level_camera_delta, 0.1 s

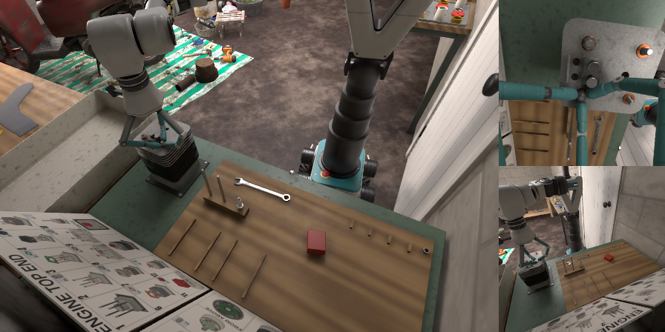R -252 514 476, 0 100 0, 79 0 62, 12, tips 0 -13 167, 12 7 168, -10 6 167. Base. Camera 662, -6 78 62, 100 7 0

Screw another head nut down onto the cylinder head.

R499500500500508501495t500499500i496498500m502499500 B500500500
